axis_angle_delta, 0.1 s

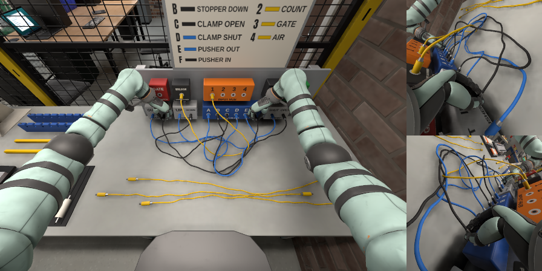R 615 -240 67, 16 -16 -98, -2 99 -16, 6, tips 14 29 104, 20 47 106, 6 49 106. L 618 179 67, 17 14 -97, 6 99 16, 6, tips 14 -29 105, 20 -47 105, 5 -48 106. Base. Head 0 45. Camera 130 0 552, 62 0 -78, 0 -100 0

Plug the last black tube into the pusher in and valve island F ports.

right position: 0.9 -0.2 0.0; rotation: 0.00 -1.00 0.00 3.0; gripper: 0.0; thumb: 0.1 1.9 -0.8; index: -0.3 -1.0 -0.4; middle: -0.1 -1.1 -0.5
left position: 0.9 0.2 0.0; rotation: 0.00 -0.99 -0.14 3.5; gripper: 0.0; thumb: 0.0 -1.9 -0.8; index: -0.2 1.0 -0.4; middle: -0.1 1.1 -0.6
